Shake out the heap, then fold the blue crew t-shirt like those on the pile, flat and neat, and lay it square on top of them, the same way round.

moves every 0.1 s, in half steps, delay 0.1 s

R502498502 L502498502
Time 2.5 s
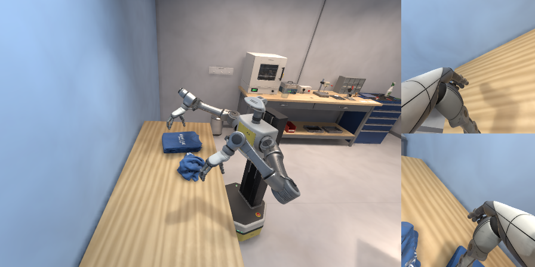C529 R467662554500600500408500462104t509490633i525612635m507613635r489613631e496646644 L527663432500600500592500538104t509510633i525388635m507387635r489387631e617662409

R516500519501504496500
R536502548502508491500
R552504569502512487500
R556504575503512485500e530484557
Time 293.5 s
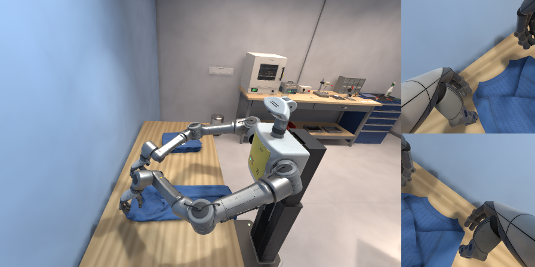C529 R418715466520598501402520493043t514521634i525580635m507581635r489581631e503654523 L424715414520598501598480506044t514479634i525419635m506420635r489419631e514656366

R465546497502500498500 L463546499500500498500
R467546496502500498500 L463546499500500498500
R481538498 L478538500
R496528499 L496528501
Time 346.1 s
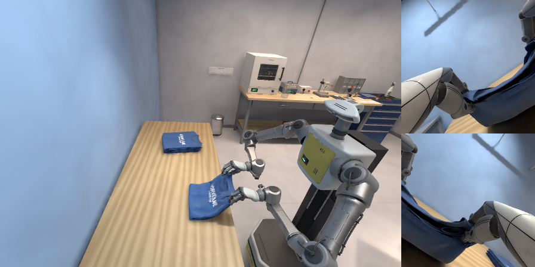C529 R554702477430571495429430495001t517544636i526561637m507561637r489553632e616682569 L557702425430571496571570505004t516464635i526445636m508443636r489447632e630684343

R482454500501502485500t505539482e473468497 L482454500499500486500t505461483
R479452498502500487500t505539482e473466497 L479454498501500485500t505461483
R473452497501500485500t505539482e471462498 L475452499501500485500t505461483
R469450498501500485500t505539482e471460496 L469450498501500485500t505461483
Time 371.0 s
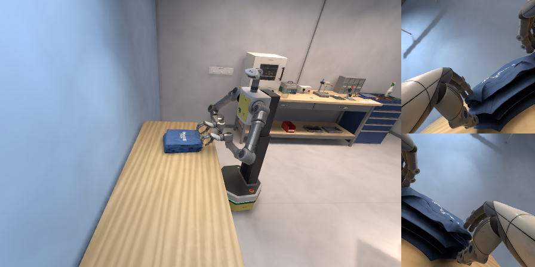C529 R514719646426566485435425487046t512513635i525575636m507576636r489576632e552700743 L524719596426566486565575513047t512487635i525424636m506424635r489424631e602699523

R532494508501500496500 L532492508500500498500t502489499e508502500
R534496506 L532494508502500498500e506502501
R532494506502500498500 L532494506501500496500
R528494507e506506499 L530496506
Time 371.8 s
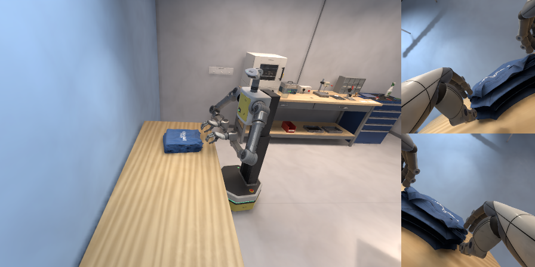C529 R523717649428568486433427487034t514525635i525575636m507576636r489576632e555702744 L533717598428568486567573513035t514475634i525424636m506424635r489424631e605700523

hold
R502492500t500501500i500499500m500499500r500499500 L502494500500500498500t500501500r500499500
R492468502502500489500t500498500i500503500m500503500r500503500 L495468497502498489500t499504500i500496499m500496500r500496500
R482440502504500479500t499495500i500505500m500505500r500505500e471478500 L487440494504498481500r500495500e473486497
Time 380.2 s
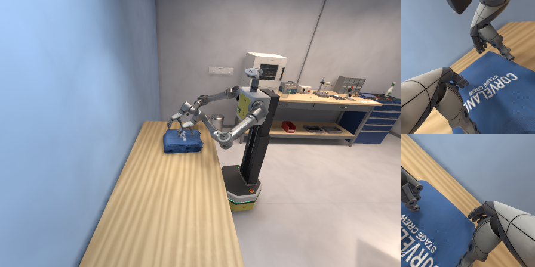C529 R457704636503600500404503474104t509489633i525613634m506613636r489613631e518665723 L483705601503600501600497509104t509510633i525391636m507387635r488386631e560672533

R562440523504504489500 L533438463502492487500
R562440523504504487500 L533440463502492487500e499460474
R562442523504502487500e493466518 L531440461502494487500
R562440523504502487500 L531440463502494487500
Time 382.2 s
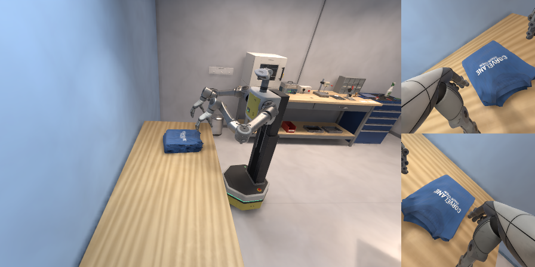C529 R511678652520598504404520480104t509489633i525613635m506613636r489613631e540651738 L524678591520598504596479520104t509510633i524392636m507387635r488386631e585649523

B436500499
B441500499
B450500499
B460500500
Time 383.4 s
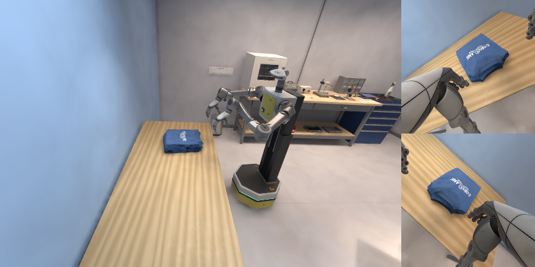C529 R545679659520598504404520480104t509489633i525613635m506613636r489613631e578651746 L558679598520598504596479520104t509510633i524392636m507387635r488386631e623650531

hold
hold
hold
hold
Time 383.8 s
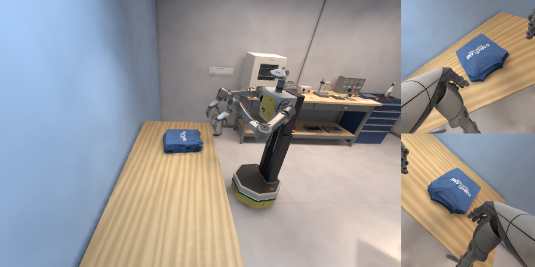C529 R545679659520598504404521480104t509489633i525613635m506613636r489613631e578651746 L558679598520598504596479520104t509510633i524392636m507387635r488386631e623650531

hold
hold
hold
hold
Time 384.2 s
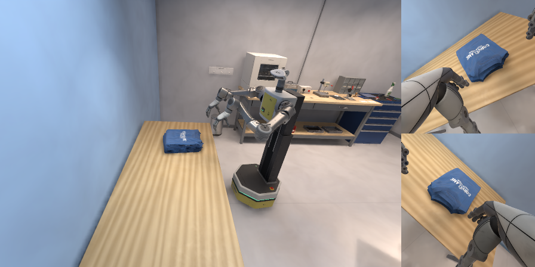C529 R546679659520598504404520480104t509489633i525613635m506613636r489613631e578651746 L558679598520598504596479520104t509510633i524392636m507387635r488386631e623650531

hold
hold
hold
hold
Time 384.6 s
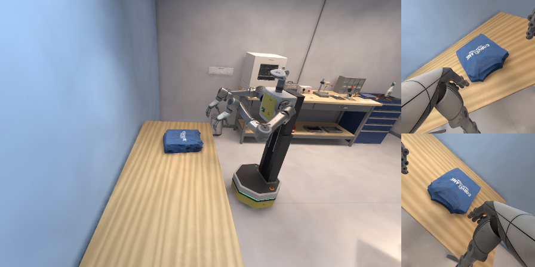C529 R545679659520598504404520480104t509489633i525613635m506613636r489613631e578651746 L558679598520598504596479520104t509510633i524392636m507387635r488386631e623650531

hold
hold
hold
hold
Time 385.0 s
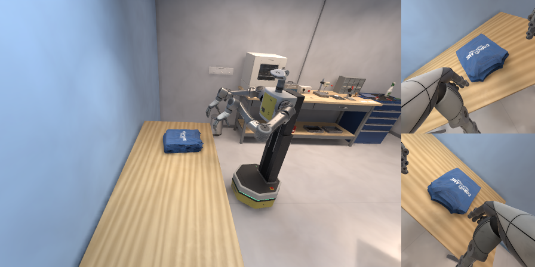C529 R545679659520598504404520480104t509489633i525613635m506613636r489613631e578651746 L558679598520598504596479520104t509510633i524392636m507387635r488386631e623650531

done
